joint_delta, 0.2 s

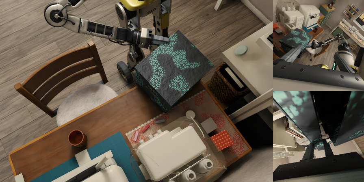R joints 22 79 -73 132 75 24 -108, 346 -137 217, 64 77 -9, -17 2 -99, 30. L joints 80 34 -17 134 -70 89 45, 256 53 541, 16 -84 -51, -89 -35 29, 110. Torso joints 476. Camera 752 -566 1063, -30 20 -93, 54 84 0

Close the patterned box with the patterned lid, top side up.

R526488453508539514445490 L501500500499501500500500
